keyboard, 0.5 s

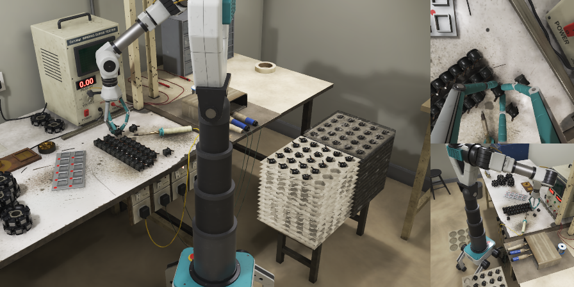R -413 994 1806, 0 100 0, 32 0 95, 15, tips 0 -19 199, 3 2 198, -16 10 199. Base. Camera 1785, 0 51 86, 100 0 0

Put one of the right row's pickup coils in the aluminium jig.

> a36 r31 s40 i3 e29 j1 x15 thumb 0 2 -1 index -2 -1 -1 middle 1 -2 -1
